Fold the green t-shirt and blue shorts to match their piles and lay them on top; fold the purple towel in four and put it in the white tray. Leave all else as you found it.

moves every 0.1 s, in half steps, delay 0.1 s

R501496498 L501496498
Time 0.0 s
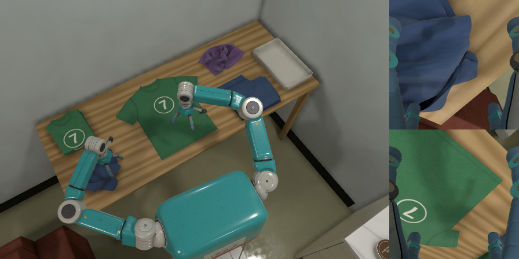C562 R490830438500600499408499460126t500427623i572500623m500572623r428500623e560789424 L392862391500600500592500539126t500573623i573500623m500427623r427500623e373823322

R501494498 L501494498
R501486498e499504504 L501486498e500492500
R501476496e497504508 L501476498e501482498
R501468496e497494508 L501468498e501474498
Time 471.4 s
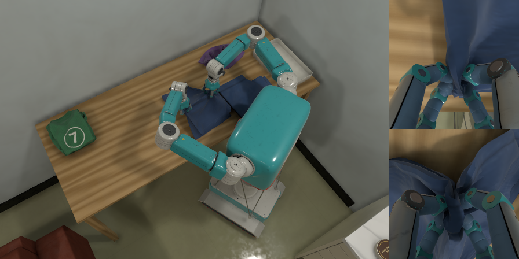C562 R523863497494600496502496400007t500491619i510500619m500511617r488500618e580807547 L485864469506600503514496599005t500512618i505500618m500493619r489500619e470798396

R494442497500498500500 L492442493
R494438497 L491438491
R494438497 L489436492500498500500
R492436498503498501500 L489434492501496502500
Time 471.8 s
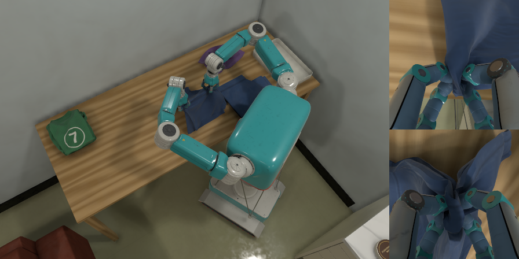C562 R521852497494600496502496400007t500491619i510500619m500511617r488500618e579800545 L483852467506600503513496599005t500512618i505500618m500493619r489500619e470793394

R492432498505496502500 L491432491502496504500
R493430499505496502500 L491430491501496506500
R492426502505496502500 L490426494502496508500
R490426503505496502500 L491426496502494508500e514460492
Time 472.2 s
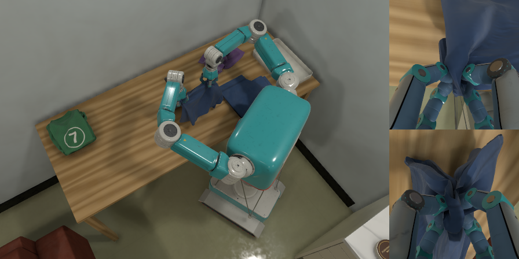C562 R518838497492600498505499400007t500491619i510500619m500511617r488500618e578794543 L481838466503600505511495599005t500512618i505500618m500493619r489500619e471786391

R488426504506496503500 L490426494503494505500e515460490
R488432507506496503500 L490430494503494505500
R486440508506496503500 L490438494502494508500
R484448508505496502500 L488448495502494508500
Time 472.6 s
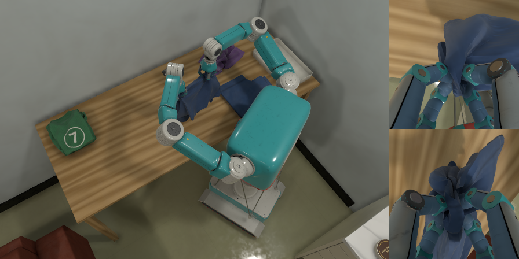C562 R515823498490599502508503400007t500491619i510500619m500511617r488500618e576787539 L479823466499600507507493600005t500512618i505500618m500493619r489500619e474778390

R482458509505494502500 L488458495504494507500
R479468511507486505500e494484489 L486468496504486507500
R474474516506480508500e495488491 L486474499505478509500
R470478520506478506500 L487478500505476509500
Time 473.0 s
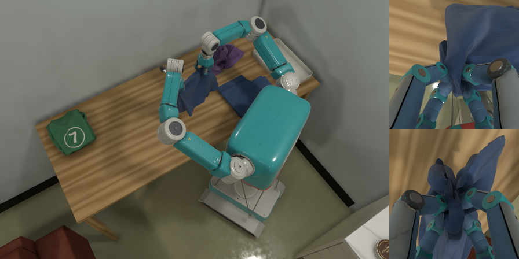C562 R510815500487599505516507402007t500491619i510500619m500511617r488500618e574783536 L476815466493599509500490600005t500512618i505500618m500493619r489500619e476774389

R463482524506476506500 L485480501506476508500
R457482525506476508500 L481482503506474508500
R454484529505476509500 L480484506506474508500
R450484533505478509500 L482484509505476509500
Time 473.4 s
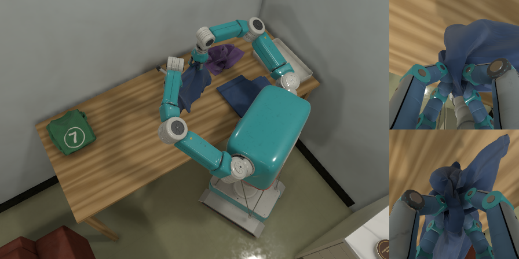C562 R501812505481598505532511406007t500491619i510500619m500511617r488500618e572782534 L473812467486598512482486597005t500512618i505500618m500494619r489500619e478771388

R448488534506478508500 L481486510505478509500
R447490533506478506500 L481490510506478506500
R451492531504480507500 L482492509506480506500
R457494530504484507500 L487494509504482507500
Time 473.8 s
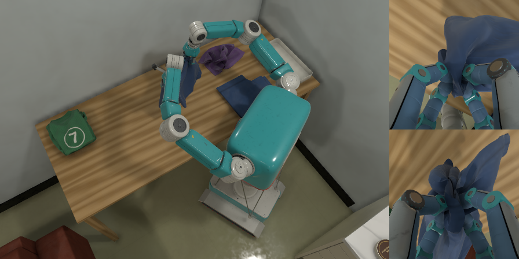C562 R490810512476597504546516413007t500491619i510500619m500511617r488500618e567784531 L468810469480597513468480593005t500512618i505500618m500494619r489500619e479770390

R462494527505486504500 L489494508503484505500
R467494522505488504500 L489494506502488504500
R470496520505490504500 L488496504502490504500
R480498517502494504500 L493498504502492504500
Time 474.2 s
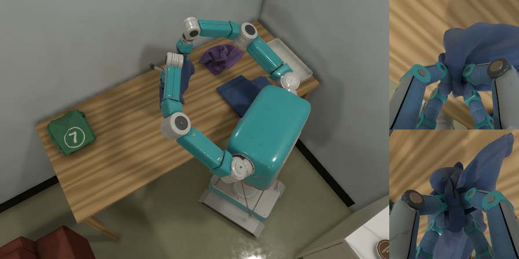C562 R482809517472596504554519418007t500491619i510500619m500511617r488500618e563785528 L466809471475596513460478589005t500512618i505500618m500494619r489500619e481769392

R487498514502496504500 L496498502502494504500
R493496508 L497496499501496502500
R498496505
hold
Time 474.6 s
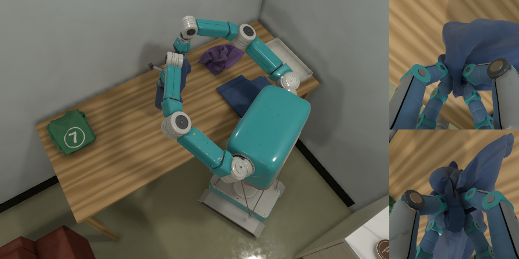C562 R479809518470595503556520420007t500491619i510500619m500511617r488500618e561785526 L465809472474596513457476587005t500512618i505500618m500494619r489500619e481769393

hold
hold
hold
hold
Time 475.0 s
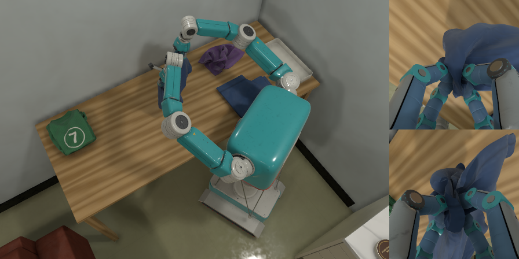C562 R479809518470595503556520420007t500491619i510500619m500511617r488500618e560785526 L465809472474596513457476587005t500512618i505500618m500494619r489500619e481769393

B500500498
B498500491
B496500479
L505496497 B493500466
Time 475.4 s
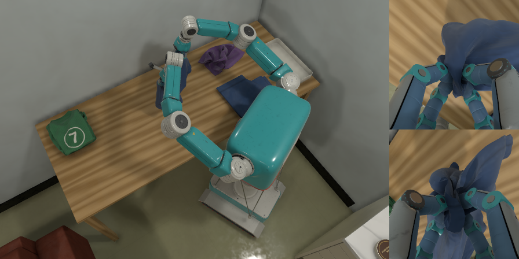C562 R480809519471595504555520419007t500491619i510500619m500511617r488500618e561785526 L465809474474596514458476588005t500512618i505500618m500494619r489500619e481769393

R506496506 B491499456
B489497447
R503498505 L500498500 B488496437
R503498505 B486495426
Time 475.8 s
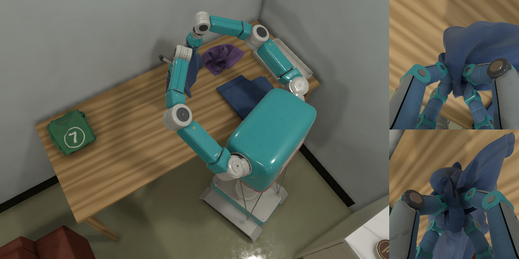C562 R497809528471595507545520413007t500491619i510500619m500511617r488500618e576785525 L477809484476596517469476592005t500512618i505500618m500494619r489500619e482769402

B485493417
R505498506 B484491410
Re504492502 L500498500 B484488406
B483486404
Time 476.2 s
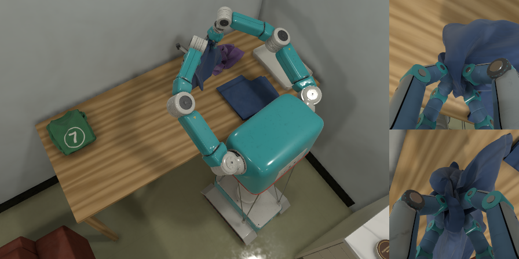C562 R525809538473595513527520406007t500491619i510500619m500511617r488500618e601785520 L496809499479596521488476596005t500512618i505500618m500494619r489500619e485770417

B483483404
B483481405
B485478408
B486476414
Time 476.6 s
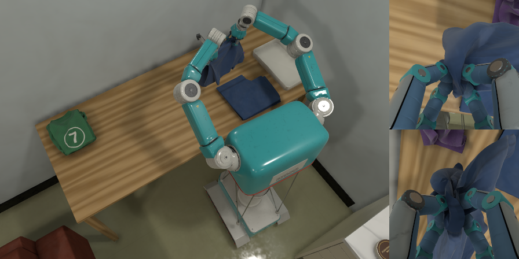C562 R554809543476595518507520402007t500491619i510500619m500511617r488500618e626784509 L519809511484596525508476597005t500512618i505500618m500494619r489500619e491769433

B489473424
B491471433
Rt500525480 B495469446
R501498503 L495498498 B498467456
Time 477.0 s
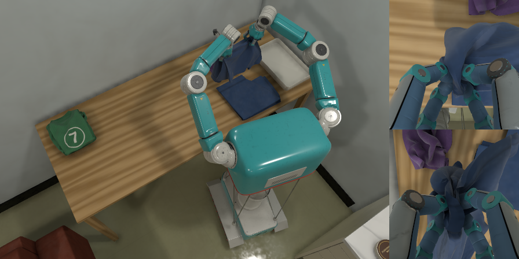C562 R575809543479595521494520402007t500491619i510500619m500511617r488500618e643784498 L536809516488596527521476595005t500512618i505500618m500494619r489500619e498769443

hold
R501500503
L495498496
hold
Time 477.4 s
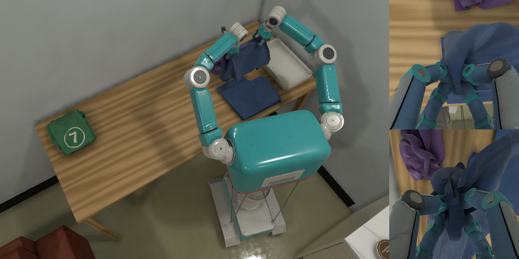C562 R585809543480595523486520403007t500491619i510500619m500511617r488500618e651784492 L544809519490596528528476593005t500512618i505500618m500494619r489500619e501769450

R503496499
hold
hold
hold
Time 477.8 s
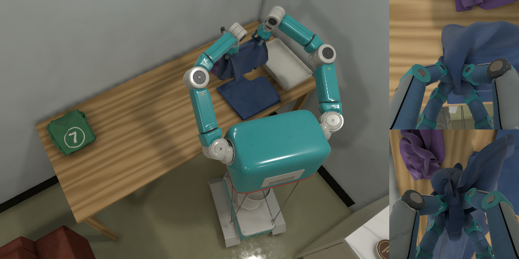C562 R584809543480595522487520403007t500491619i510500619m500511617r488500618e650784492 L543809519490596528528476593005t500512618i505500618m500494619r489500619e501769450

hold
hold
R500498500500500500500 L500498500 B500500500
hold
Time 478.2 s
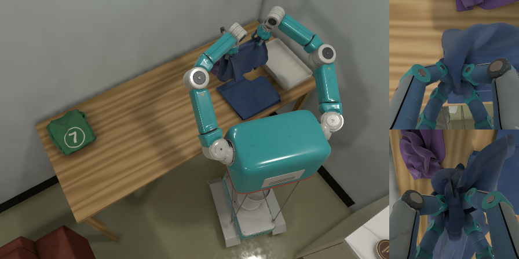C562 R584809543480595522487520403007t500491619i510500619m500511617r488500618e650784492 L542809518490596528527476593005t500512618i505500618m500494619r489500619e501769449

hold
R496498499 L495494496
R491500501 L488500498
R499496497 L498496495
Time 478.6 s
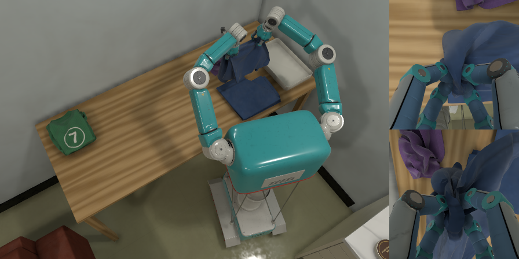C562 R583810542480596522487520403007t500491619i510500619m500511617r488500618e650785492 L542809518490596528527476593005t500512618i505500618m500494619r489500619e501769449

R510494497 L506494496
R510496501 L506496500
hold
hold
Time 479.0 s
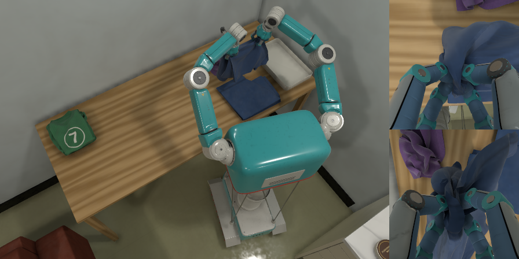C562 R584809543480595522488520403007t500491619i510500619m500511617r488500618e649785492 L543809518489596528527476593005t500512618i505500618m500494619r489500619e501769449

E499498
E491482
E476454
L499498497 E462426
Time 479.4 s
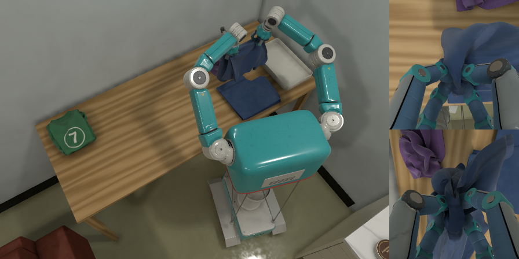C562 R584809543480595522488520403007t500491619i510500619m500511617r488500618e649785493 L543809518489596528527476593005t500512618i505500618m500494619r489500619e501769449

E455413
E460422
E474450
hold
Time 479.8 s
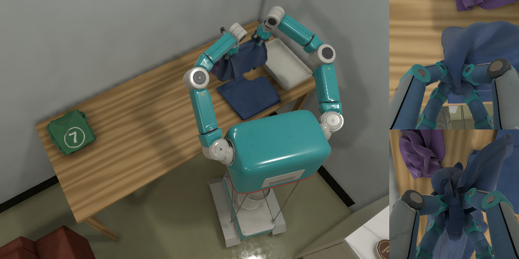C562 R584809543480595522488520403007t500491619i510500619m500511617r488500618e649785493 L543809518490596528527476593005t500512618i505500618m500494619r489500619e501769449

hold
hold
hold
hold
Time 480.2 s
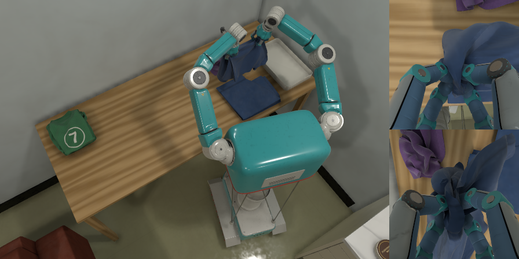C562 R584809543480595522488520403007t500491619i510500619m500511617r488500618e649785493 L543809518490596528527476593005t500512618i505500618m500494619r489500619e501769449

hold
hold
hold
hold
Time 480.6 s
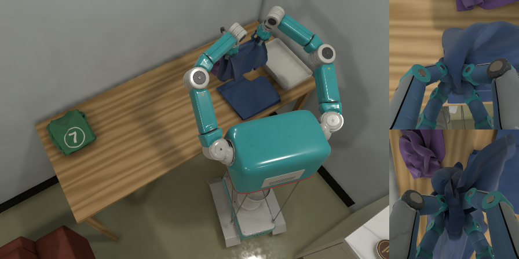C562 R584809542480595522488520403007t500491619i510500619m500511617r488500618e649785493 L543809518490596528527476593005t500512618i505500618m500494619r489500619e501769449

hold
hold
hold
hold
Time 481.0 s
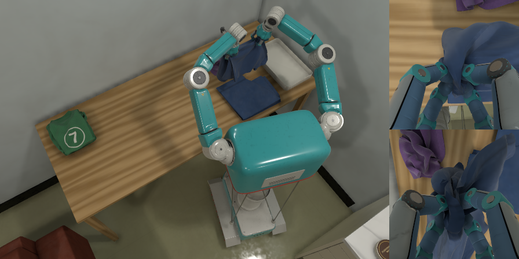C562 R584809542480595522488520403007t500491619i510500619m500511617r488500618e649785493 L543809518490596528527476593005t500512618i505500618m500494619r489500619e501769449

hold
hold
hold
hold
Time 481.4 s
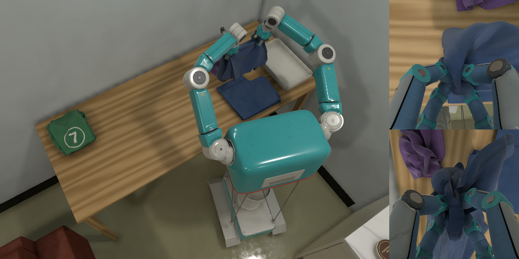C562 R584809543480595522488520403007t500491619i510500619m500511617r488500618e649785493 L543809518490596528527476593005t500512618i505500618m500494619r489500619e501769449

hold
hold
hold
hold
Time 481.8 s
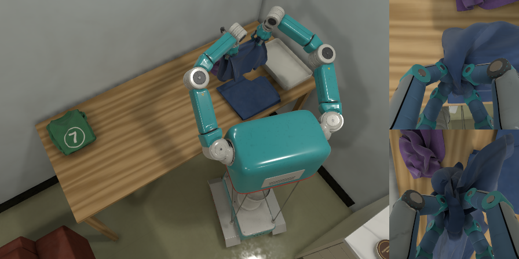C562 R584809543480595522488520403007t500491619i510500619m500511617r488500618e649785493 L543809518490596528527476593005t500512618i505500618m500494619r489500619e501769449

hold
hold
hold
hold
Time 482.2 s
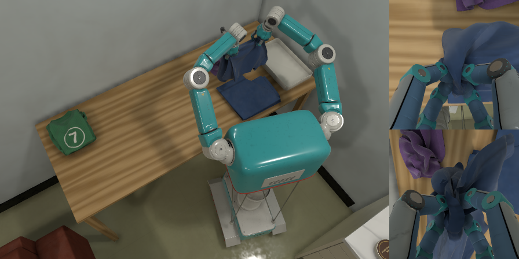C562 R584809543480595522488520403007t500491619i510500619m500511617r488500618e649785493 L543809518490596528527476593005t500512618i505500618m500494619r489500619e501769449

hold
hold
hold
hold
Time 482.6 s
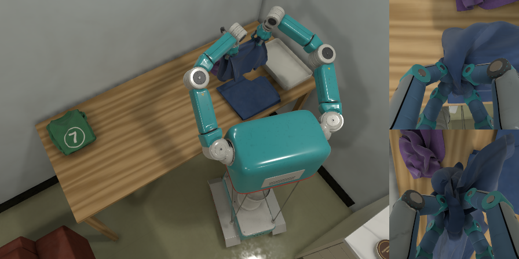C562 R584809543480595522487520403007t500491619i510500619m500511617r488500618e650785492 L543809518490596528527476593005t500512618i505500618m500494619r489500619e501769449

R502500500 L498498498
Re504498500 Le496496502
Re508492503 Le494490501
Re510486503 L500498498e494482501
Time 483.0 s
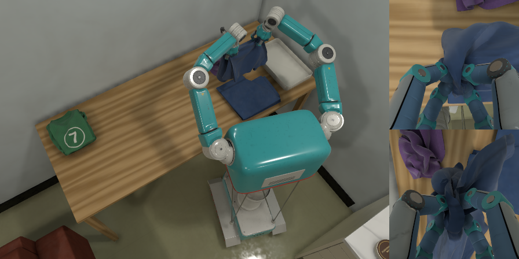C562 R584809543480595522487520403007t500491619i510500619m500511617r488500618e650784493 L543809518490596528527476593005t500512618i505500618m500494619r489500619e501769449

Re510486503 Le494480501
Rr532500472e510484503 Le494478501
Re510482503 Le492478503
Re510482503 Le494478503
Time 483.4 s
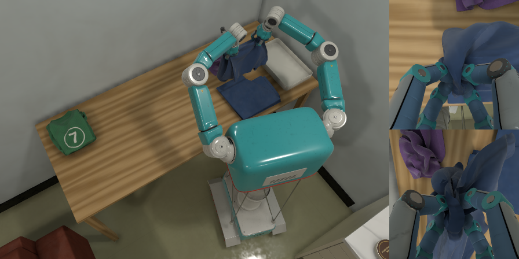C562 R584809543480595522487520403007t500491619i510500619m500511617r488500618e651781493 L543809518490596528527476593005t500512618i505500618m500494619r489500619e500765450

Re510486503 L500498498e494482503
R504498500e506490503 Le496486502
Re506494501
hold
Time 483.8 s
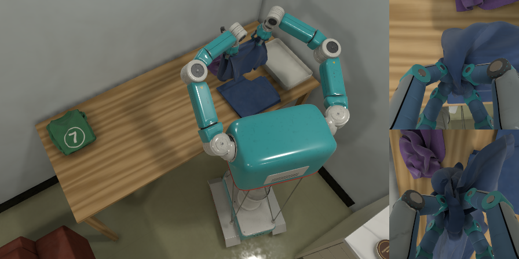C562 R584809543480595522487520403007t500491619i510500619m500511617r488500618e653777494 L543809518490596528527476593005t500512618i505500618m500494619r489500619e499760450

hold
hold
hold
hold
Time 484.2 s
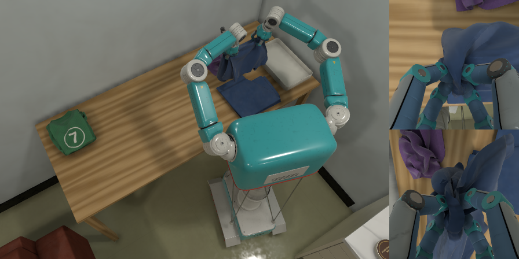C562 R584810543480595522488520403007t500491619i510500619m500511617r488500618e653777494 L543809518490596528527476593005t500512618i505500618m500494619r489500619e499760450

hold
hold
R502498500504502502500 L498498496504500502500
R502500498509502505500 L498502496509500505500
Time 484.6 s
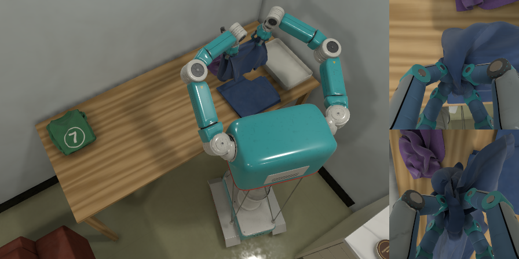C562 R584809543480595522487520403007t500491619i510500619m500511617r488500618e653777494 L543809518490595528527476593005t500512618i505500618m500494619r489500619e499760450

R506504499515502506500 L500506496515500508500
R506508501521502508500 L500508496519500510500
R506512501525502511500 L500510496523500511500
R508514501527502513500 L500514496527498513500
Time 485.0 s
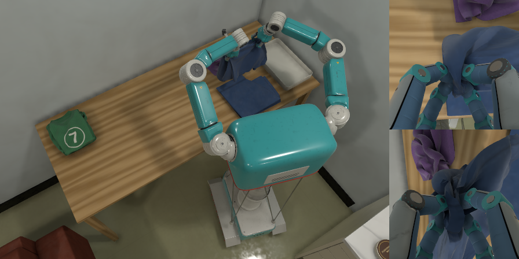C562 R584811543475591534485531406007t500491619i510500619m500511617r488500618e659778494 L543811518484591539529467590005t500512618i505500618m500494619r489500619e497758449

R508516501528502515500 L500514496529498513500
R508514501528502515500 L500514496528498515500
R508514501529502513500 L498516496528498515500
R508516501529504513500m500470475r532500471 L498516496526500515500
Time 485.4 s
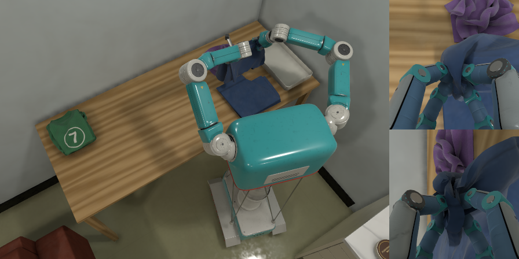C562 R585815543467579551481547414007t500491619i510500619m500511617r488500619e669782494 L543814519476579556532452582005t500512618i505500618m500494619r489500619e498756448

R508516501529504513500 L498516496526500515500
R508516503529502513500 L499516494529498513500
R508512503527502513500e531520496 L499514494527498513500
R508512501523502513500 L496512496523498513500
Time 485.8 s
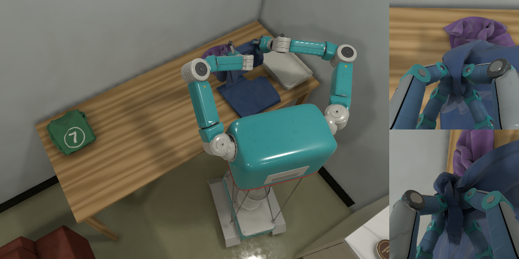C562 R585818544460564566475561425007t500491619i510500619m500511617r488500619e676787493 L543818519469564570538440571005t500512618i505500618m500494619r489500619e500756448

R508508501517502510500 L496510496517498510500
R508504501511502505500 L496506496511498505500
R506500503508502503500 L496502496
R506498501 L495500495
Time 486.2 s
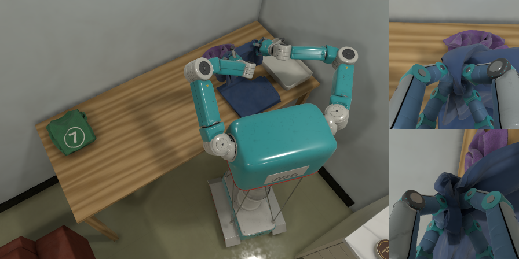C562 R585820544457554572471567432007t500491619i510500619m500511617r488500619e679790493 L543820519466554577541435564005t500512618i505500618m500494619r489500619e503757450

hold
hold
hold
hold
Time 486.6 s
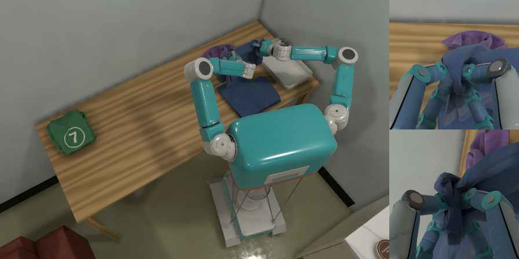C562 R585820543457554572470567432007t500491619i510500619m500511617r488500619e679791493 L543820519466554577541435564005t500512618i505500618m500494619r489500619e503757450

hold
hold
hold
hold
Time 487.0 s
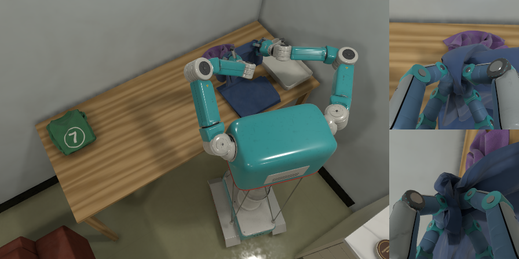C562 R585820543457554572470567432007t500491619i510500619m500511617r488500619e679791493 L543820519466554577541435564005t500512618i505500618m500494619r489500619e503757450

hold
hold
hold
R506502503 L496502496
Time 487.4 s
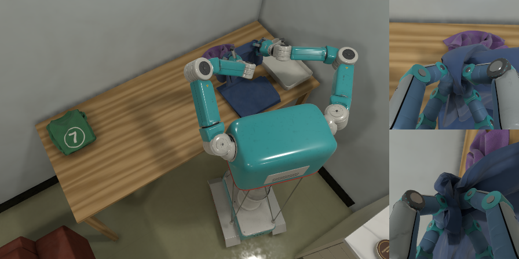C562 R585820543457554572470567432007t500491619i510500619m500511617r488500619e679791493 L543820519466554577541435564005t500512618i505500618m500494619r489500619e503757450

R508508503 L495508495
R508514503 L494514497
R508518503 L494518497
R507524505 L495524495e507510507
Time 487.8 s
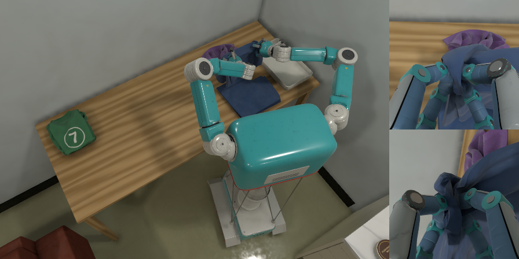C562 R585822543457554572470567432007t500491619i510500619m500511617r488500619e679792493 L543822519466554577541435564005t500512618i505500618m500494619r489500619e503758451

R507528505 L495530495
R510534503 L495536495
R508538503 L495540495
R508542503 L495542495
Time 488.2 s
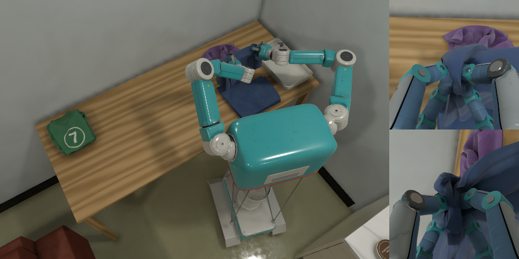C562 R586829544457554572470567432007t500491619i510500619m500511617r488500619e679796493 L543829519466554577541435564005t500512618i505500618m500494619r489500619e505761453

R510542501 L495542493
R513544495 L497544488
R515544492 L502546482500498502500
R518538488 L505540478
